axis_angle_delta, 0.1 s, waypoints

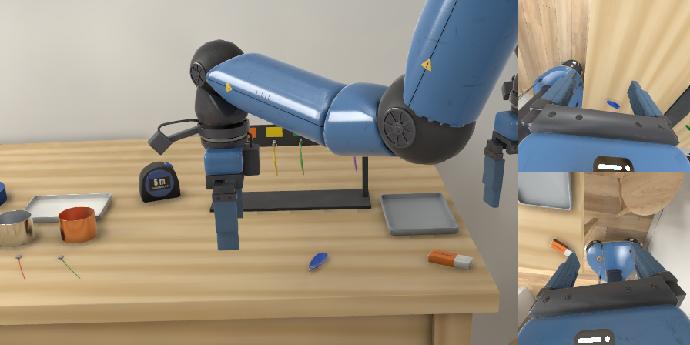R 454 46 93, 3 4 -100, 10 -99 -3, 94. L 457 481 93, 0 0 -100, 98 -18 0, 94. Camera -517 567 537, 93 -12 -35, -15 -99 -5

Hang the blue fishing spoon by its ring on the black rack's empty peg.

stay
